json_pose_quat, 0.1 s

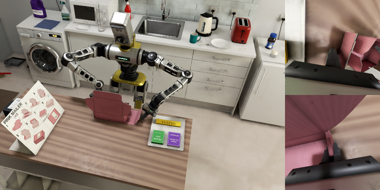R 463 -94 30, 53 3 -85, 6 -100 0, 9. L 410 253 20, 17 -49 -86, 4 -86 50, 0. Base. Camera 1682 557 1373, -73 -18 -65, -26 96 3
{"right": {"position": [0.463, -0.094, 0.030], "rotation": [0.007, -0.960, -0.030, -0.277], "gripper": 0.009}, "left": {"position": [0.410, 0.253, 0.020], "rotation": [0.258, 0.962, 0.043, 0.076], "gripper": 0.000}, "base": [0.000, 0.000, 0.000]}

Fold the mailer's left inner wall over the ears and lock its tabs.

{"right": {"position": [0.463, -0.095, 0.024], "rotation": [0.007, -0.958, -0.029, -0.284], "gripper": 0.007}, "left": {"position": [0.410, 0.249, 0.019], "rotation": [0.251, 0.964, 0.043, 0.075]}}
